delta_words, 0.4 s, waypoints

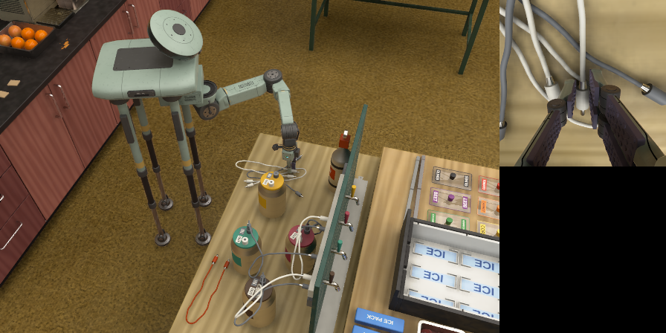R 128 1795 1585, 5 100 -3, 35 1 94, 15. Base. Camera 1822, -3 75 67, 100 4 0

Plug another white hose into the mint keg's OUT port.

R left 17 up 138 away 5 tipaway 3 ccw 21 tipleft 15 close 15 B500500500
